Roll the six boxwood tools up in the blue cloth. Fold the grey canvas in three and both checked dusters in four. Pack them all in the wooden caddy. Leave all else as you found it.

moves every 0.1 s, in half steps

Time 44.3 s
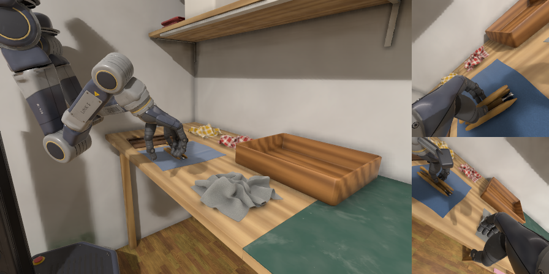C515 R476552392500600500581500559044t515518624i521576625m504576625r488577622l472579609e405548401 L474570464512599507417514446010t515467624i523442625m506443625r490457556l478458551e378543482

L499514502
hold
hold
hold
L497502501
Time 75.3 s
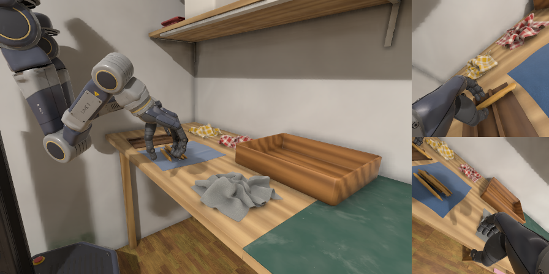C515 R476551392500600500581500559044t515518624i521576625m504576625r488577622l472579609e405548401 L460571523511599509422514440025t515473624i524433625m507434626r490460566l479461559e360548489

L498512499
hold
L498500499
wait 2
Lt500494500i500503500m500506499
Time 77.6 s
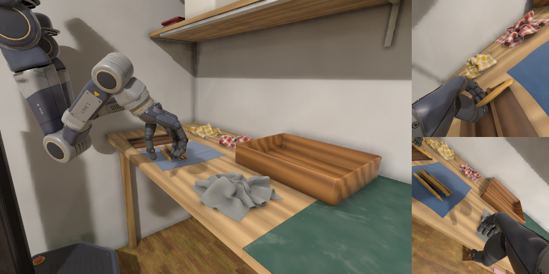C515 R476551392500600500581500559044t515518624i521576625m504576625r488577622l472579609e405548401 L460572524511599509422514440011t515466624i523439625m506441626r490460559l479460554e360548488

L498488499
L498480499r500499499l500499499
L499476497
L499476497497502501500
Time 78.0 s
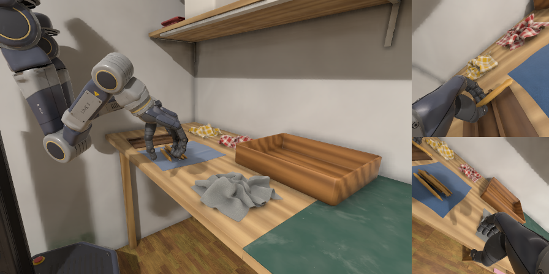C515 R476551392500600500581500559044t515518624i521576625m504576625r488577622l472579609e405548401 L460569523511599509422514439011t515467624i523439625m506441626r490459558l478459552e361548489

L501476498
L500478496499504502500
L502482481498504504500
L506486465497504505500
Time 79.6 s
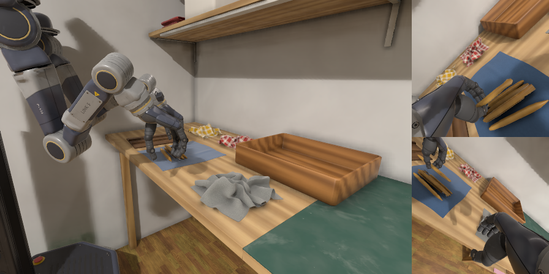C515 R476552392500600500581500558044t515518624i521576625m504576625r488577622l472579609e405548401 L469563473493600496412492454011t515467624i523439625m507441626r490458557l478459552e381541484

L507510463498504504500
L502512477
L500516491497500501500
L498520499
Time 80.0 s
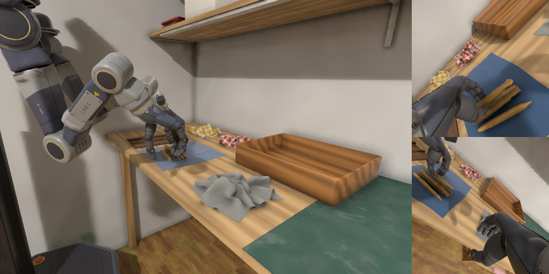C515 R476552392500600500581500559044t515518624i521576625m504576625r488577622l472579609e405548401 L471566467491599495411489456011t515467624i523439625m507441626r490458557l478459552e382540483

L497518501
L497514501501500498500
hold
hold
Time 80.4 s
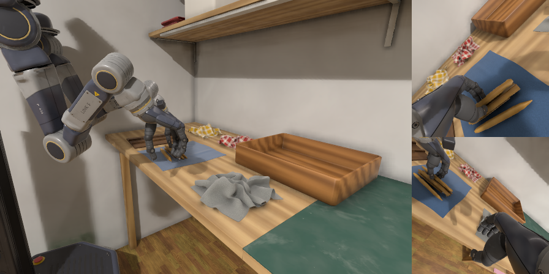C515 R476552392500600500581500559044t515518624i521576625m504576625r488577622l472579609e405548401 L471569467491599495411490456011t515467624i523439625m507441626r490458557l478459552e381541483

hold
L499502502
L500506500
hold
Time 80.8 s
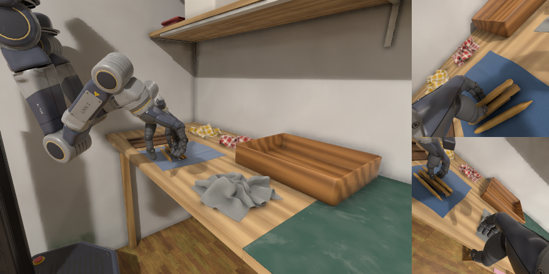C515 R476551392500600500581500559044t515518624i521576625m504576625r488577622l472579609e405548401 L471569467491599495411490455012t515467624i523439625m507441626r490458557l478459552e381541483

hold
hold
Lt500496499i500501500m500503499
Lt501500500i500499500m500501500
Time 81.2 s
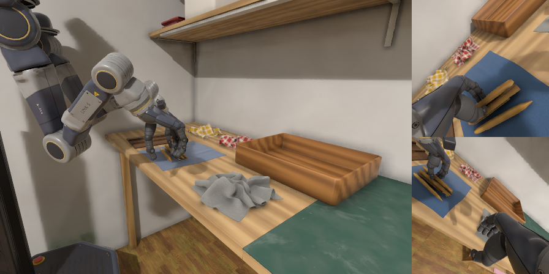C515 R476552392500600500581500559044t515518624i521576625m504576625r488577622l472579609e405548401 L471569467491599495411490456012t514467624i523440625m507441626r490458557l478459552e381541483

Lt500501500i500498500m500498500
Lt500503500i500497500m500497500
Lt500504500i500496500m500496500
Lt500507500i500494500m500493500r500500502l500500502
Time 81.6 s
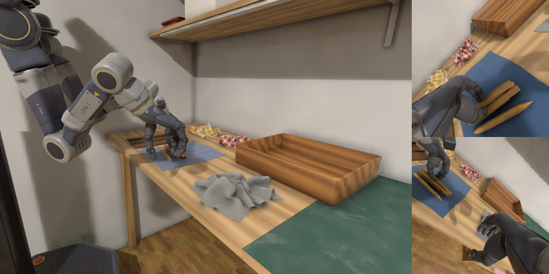C515 R476552392500600500581500559044t515518624i521576625m504576625r488577622l472579609e405548401 L471569467491599495411490456017t514470624i524436625m507438626r490458557l478459552e381541483

Li500497500r500500503l500500503
Lt501504500m500496499r500501504l500500503
Lt501502500r500500504l501502504
Lr500500502
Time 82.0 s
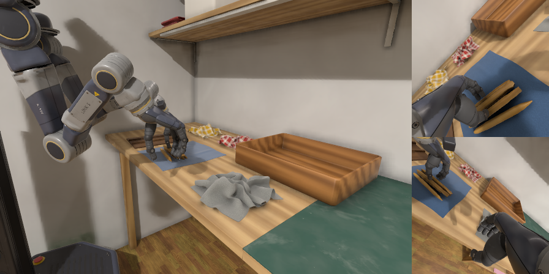C515 R476552392500600500581500559044t515518624i521576625m504576625r488577622l472579609e405548401 L471570467491599495411490455028t515476624i523433625m507432625r490459562l478459556e381541483

Lt501499500r500500502l501501503
Li500499500r500500502l500500502
Lt500498499l500500502
Lt500497499r500501502
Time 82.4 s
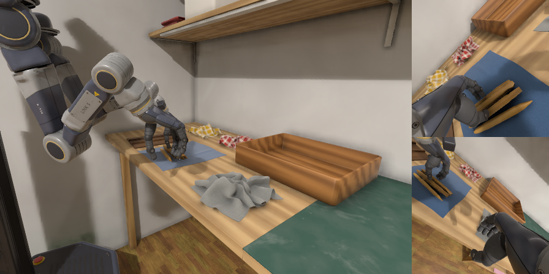C515 R476551392500600500581500559044t515518624i521576625m504576625r488577622l472579609e405548401 L471570467491599495411490455029t515476624i524433625m507432625r490458564l479461559e381541483

Lt500497500
Rt500502500i500499500m500498500r500498500l500499500
R498504513500498500500t500505500i500496500m500495500r500495500l500495500 L495486502t501497500
R499512530500494500500m500495500r500495500 L492466503501500498500t501497500
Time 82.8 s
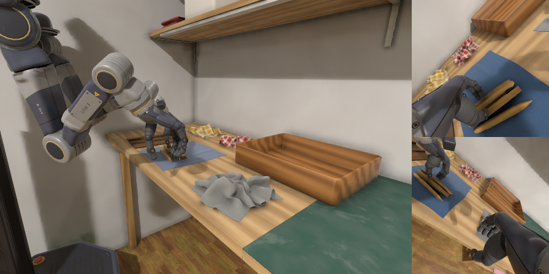C515 R476552393500600500581500559041t515519624i521575625m504574625r488575622l472577609e404548401 L471569467491599495411490455026t515474624i524432625m507432625r490459566l479461560e381541483

R499516544500492500500t500505500i500496500m500495500r500495500l500495500 L488458505502500496500t500499500
R495518551500490500500t500504500i500496500m500495500r500495500l500495500 L480466508502500496500t500501500
R487522563501490498500t500504500i500496500 L455482511503500495500
R482524574501490498500t500501500i500499500m500499500 L428494516503500493500
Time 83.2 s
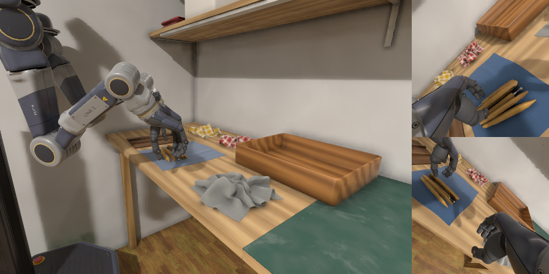C515 R475557404500600500576500564029t515525624i521570625m504568625r488568622l472571609e397550396 L466562469494600497411493455026t515473624i524432625m507432625r490459566l479461560e378542483

R480524577500488500500t500507499i500497500m500498500 L407500517503502493500
R480526577500490500500t499500500i500501500m500499500 L401502516503502493500
R480528568501492498500t500506499i500497500m500498500 L416504513503500495500
R485528555501494498500t500498500i500499500m500501500 L439508506504500497500
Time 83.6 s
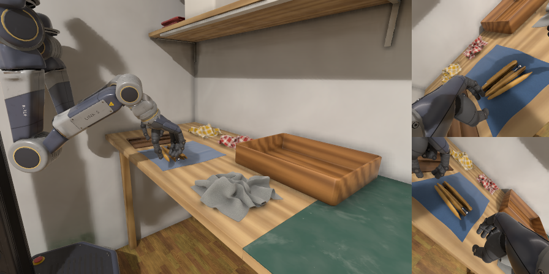C515 R471562420500600499571500570025t515528624i521569625m504567625r488568622l472570609e390550388 L446562472500600499410499456026t515474624i524432625m507432625r490459566l479461560e358549482

R491532542503496499500m500501500 L461520499504500497500
R493534532 L473534496
R495532524501498498500 L479538497
R495526520501498498500 L484536497501500498500
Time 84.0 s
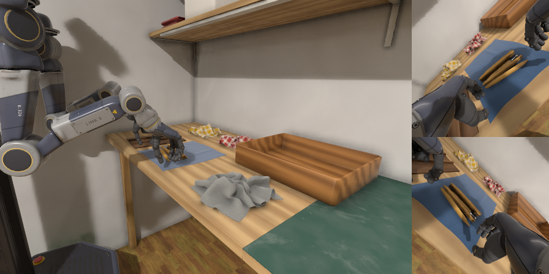C515 R470570428500600500570500572026t515526624i521567625m504567625r488568622l472570609e388550383 L440569472501600500410501456026t515474624i524432625m507432625r490459566l479461560e347550481

R497516512 L490524497
hold
R497500501501500498500 L497500501
hold
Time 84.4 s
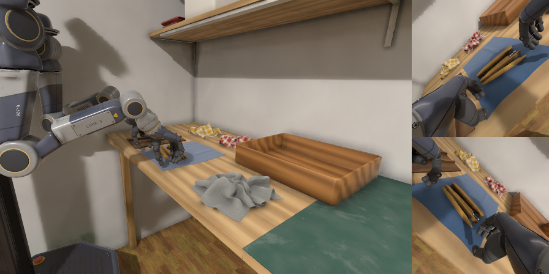C515 R470572430501600501569499572026t515526624i521567625m504567625r488568622l472570609e387550381 L439572472502600501410502456026t515474624i524432625m507432625r490459566l479461560e344550480

R498498499
hold
R498502499 L498502499
R500506500 L500506500
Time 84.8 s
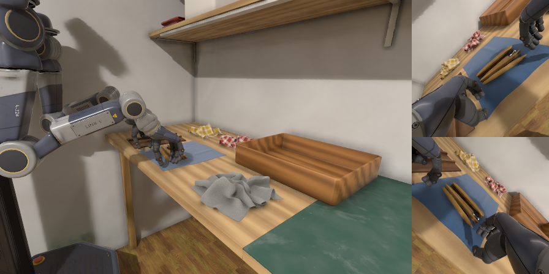C515 R470572430501600501569498572026t515526624i521567625m504567625r488568622l472570609e387550380 L439572472502600501410502456026t515474624i524432625m507432625r490459566l479461560e343550480

R500510500 L502510501
R499510502 L502512501
R499510502 L499512502
R500508500 L499510502
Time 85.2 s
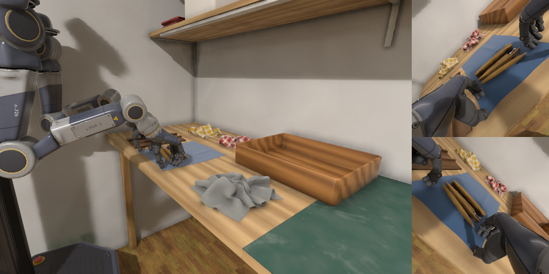C515 R470575430501600501569498572026t515526624i521567625m504567625r488568622l472570609e387550380 L439575472502600501410502456026t515474624i524432625m507432625r490459566l479461560e343550480

R498506499
L498502499
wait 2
Rt500503501i500496501m500495500r500495500l500495500 Lt500496500i500504500m500505500
Ri500496500
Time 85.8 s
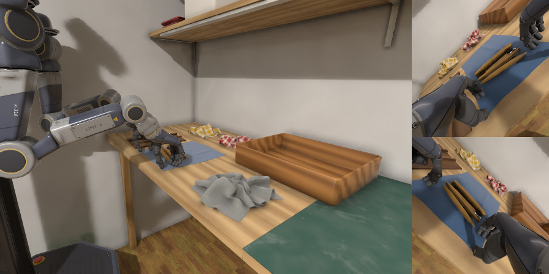C515 R470575430502600501569498572026t515527624i521567625m504567625r488568622l472570609e387550379 L439575472502600501410502456027t515474624i524432625m507432625r490459566l479461560e343550480

Rt500504500i500495500m500495500r500495500l500495500
Rt500506500i500494500m500495500r500495500l500495500 Lt500496500i500504500m500505500
Rt500507500i500495500m500495500r500495500l500495500 Lm500505500
Ri500494500m500495500r500495500l500494500 Lt500497500i500504500m500505500
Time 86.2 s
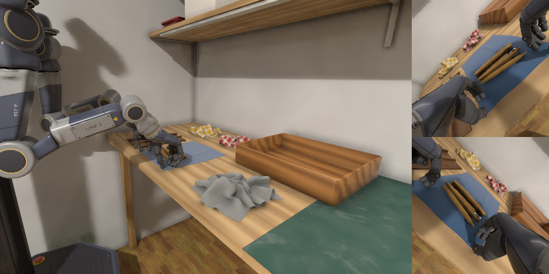C515 R470575430501600501569498572014t515531625i521560626m504560626r488560622l472562609e387550380 L439575472502600501410502456015t515469624i524438625m507440625r490459566l479461560e343550480

Rt500507500i500494500m500494500r500494500l500494500 Lt500496500i500504500m500505500
Rt500507499i500494500m500495500r500494500l500494500 Li500504500m500505500
Rt500508499i500494499m500494499r500494500l501494500 Lt500496500i500504500m500505500
Rt500507499i500493499m500494499r500494500l501494500 Lt500496500i500504500m499505500
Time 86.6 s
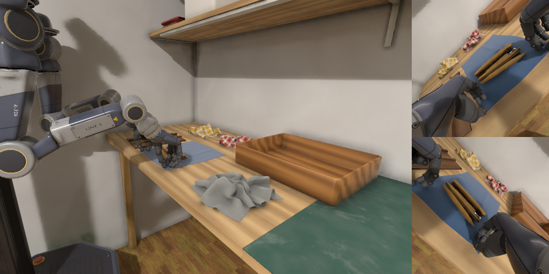C515 R470575430501600501569498572000t514538625i521553626m504553625r488553622l472555609e387550379 L439575472502600501410502456006t515466624i524443625m507446625r490459566l479461560e343550480

Rm500495500r500494500l501494500 Lt500496500i500504500m500505500
Rt501505500i500495499m500496500 Lt500496500i500504500m500505500
Rt501506500m500497500 Lt500495500i500505500m500505500
Rt501507500 Lt500495500i500505500
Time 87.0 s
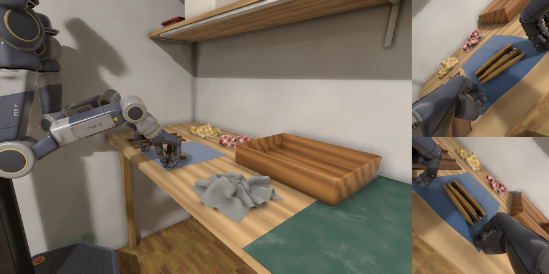C515 R470575430502600501569498572000t514540625i521550625m504549626r488547622l473549610e387550379 L439575472502600501410502456000t515463625i524448625m507451626r490459566l479461560e343550480

Rt501505498i500497499m500499499 Lt500494500i500505500
Rt501510497i499494498m500496499 Lt500493500i500504499
Rt502515495i499491497m500495498 Lt500492499i500503499
Lt500493499i499501500m500502499
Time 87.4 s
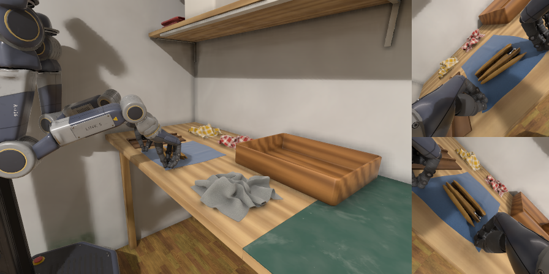C515 R470575430502600501569498572000t514541626i522549625m504547626r488547622l473549609e387550379 L439575472502600501410502456000t515460626i525451625m507452626r490459566l479461560e343550480

Lt500491497i498503499m499504498l500500499
Lt501487495i497507497m499506496r500500497l500500497
Lt501485495i498508497m499506497l501500497
hold
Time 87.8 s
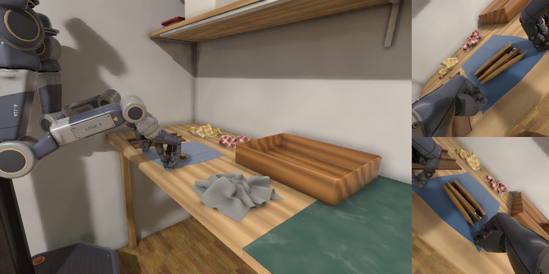C515 R470575430502600501569498572000t514542625i522549625m503547626r488547622l473549609e387550379 L439575472502600501410502456000t515458625i524451625m506453625r490459563l479461557e343550480

Lr500500497l501499498
Ll501500498
Lr500500497l500500498
Lr500500497l500500498
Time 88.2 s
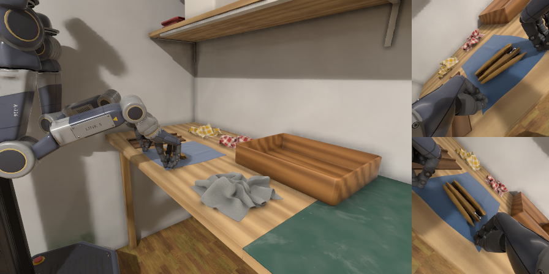C515 R470575430502600501569498572000t514542625i522549625m503547626r488547622l473549609e387550379 L439575472502600501410502456000t516458625i525452625m506453626r491459561l479460555e343550480

Ll500500498
R500502500 L500502500r499499497l500499498
R500496500 L500496500l500499498
R500490500 L499490502
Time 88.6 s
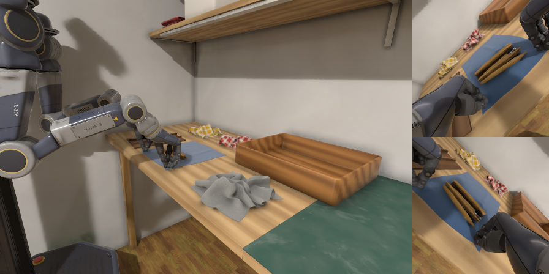C515 R470575430501600501569499572000t514543625i522550625m503547626r488547622l473549609e387550380 L439575472502600501410502456000t516458625i525452625m506453626r490459557l479459552e343550480

R502484501 L501482503r500499499l500499499
R499480502 L499480502r500499499l500499499
R499482502 L500484500
R500488500t501502499i499498499m501501499r500502500l500501500 L500488500r500499499
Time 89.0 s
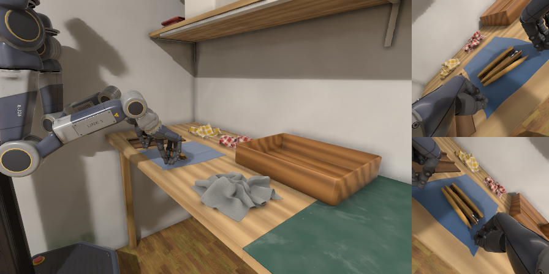C515 R470571431502600501569498572000t514543625i522550625m503547626r488547622l473549609e388550382 L440571473502600501410502456000t516458625i525452625m506453626r490458556l478458551e345550480

R500494500t501501499i499501500m501503500r500504500l500504500 Lt499499499i499498500m500497499r500500503l501501503
Lr500501506l501502505
Ri499499500m500501500 L498498499m500497500r500502507l501502506
Rt501504499i499497499m500500499 Lt500497499m500499500r500501506l500501505
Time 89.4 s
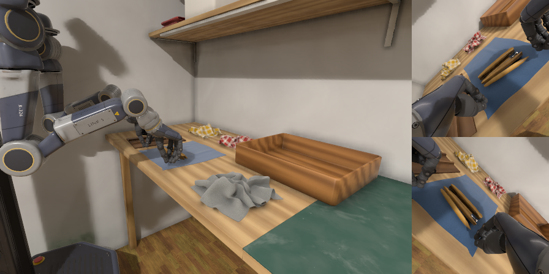C515 R471571431501600501569498572000t515542625i522552626m504550626r488551622l473553609e388550383 L440571473502600501410502456000t515459625i523451625m506450625r490459561l479460556e345550481

Lt500496499i500499500
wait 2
Rt501504499 Lt500496498
hold
Lm500501500
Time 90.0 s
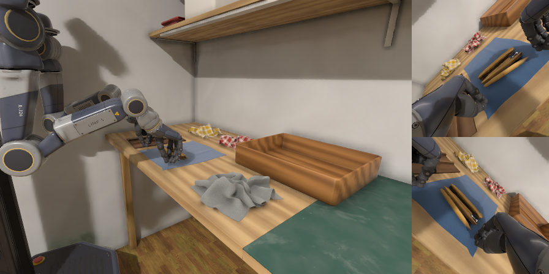C515 R471571431501600501569498572000t515542625i521552626m504550625r488551622l473553609e388550383 L440571473502600501410502456000t515459625i523452625m506450625r490459565l478460559e345550481

Lt500495499
Lr500500499l501500499
Li501498500
Lt500496498i502496501
Rt500497500i500503500m500505501r499506501l498506501 L499500502t500503500i502493502m501494501
R500500500500502500500t500482501i501515502m500515502r500515501l497518502 L499500502500498500500t500518500i504477503m501484501r500500501l500500501
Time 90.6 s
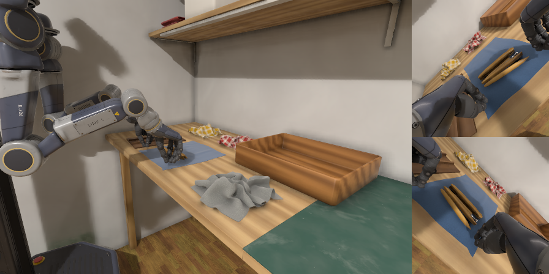C515 R471571431501600501569498572000t514541625i521553626m504553625r487554622l472556610e388550383 L440571473502600501410502456000t515460625i524449626m506448626r490459564l479460558e345550481

R502500501t501474501i501525501m500531501r500526501l499527501 L501500503t500526501i501470502m501472502r500500502l500500502
R503500504500504500500t501472500i499524500m500526500r500527499l502525499 L502500501500496500500t500528499i501471500m500473500
R503500504t500481498i499515498m500515498r500518499l502517498 L503500504i499481497m499481499
R503498504500504500500i499511498m500508499r500510498 L503500504500496500500i499490497m499490498
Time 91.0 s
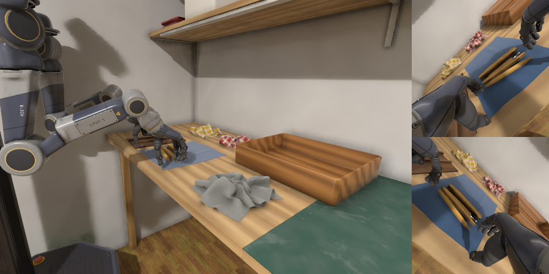C515 R472571431501600501571499570053t515512625i521579626m504580625r487582622l472585610e389550384 L441571473502600501411502454056t514489624i525418627m506418626r490459566l479461560e346550481

R504498502500506500500l500504499 L503500504500494500500i498496498
R504500502 L501500503t501501500
R504500502500504500500i500501500 L501500503500496500500
R504500502500506500500 L503500504500494500500
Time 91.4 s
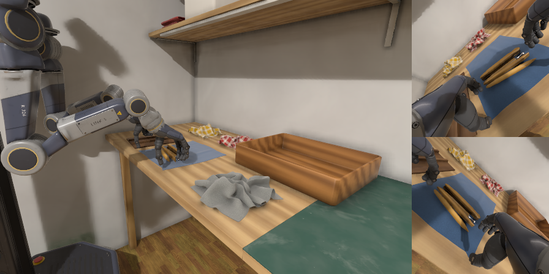C515 R473571432501600501574499567060t515510624i521584625m504584626r487585621l472587609e389550385 L442571474502600501413502450061t515491624i524416625m506415625r490459566l479461560e348550481

R503500504 L501500503
R503500504501504498500 L501500503500496500500
R504500502 L501500503
R502502501500502500500 L502500501500498500500
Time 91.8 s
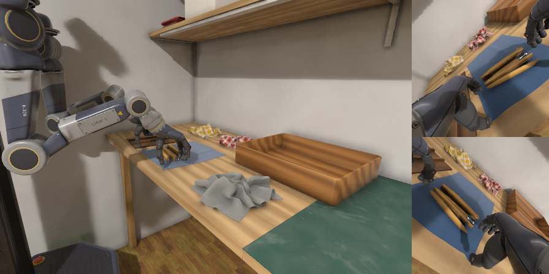C515 R474571432502600501576498565060t515509624i521584625m504584626r487585621l472587609e389550385 L442571475501600501415502448061t515491624i524415625m506415625r490459566l479461560e349550481

R500502500500502500500 L501502503500498500500
R499500502500502500500
R499502502 L497502501
R497506501 L498506499
